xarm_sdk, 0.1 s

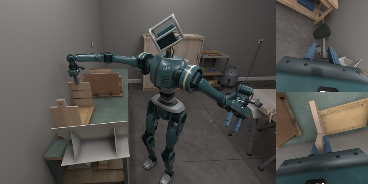R 492 -580 279, -4 4 -100, 65 76 0, 12. L 211 532 341, 79 13 -60, 50 -70 51, 40. Base. Camera 914 626 840, -60 -64 -49, -73 68 0
right.set_servo_cartesian([492.3, -579.9, 279.4, 179.9, -3.3, 139.6])
right.set_gripper_position(93)
left.set_servo_cartesian([211.3, 532.1, 340.8, 139.5, -38.0, 63.7])
left.set_gripper_position(308)
base.move(0.0, 0.0, 0.0)

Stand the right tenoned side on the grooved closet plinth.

right.set_servo_cartesian([492.3, -579.8, 274.4, 179.9, -3.0, 139.6])
right.set_gripper_position(0)
left.set_servo_cartesian([211.2, 532.2, 340.7, 139.5, -38.1, 63.7])
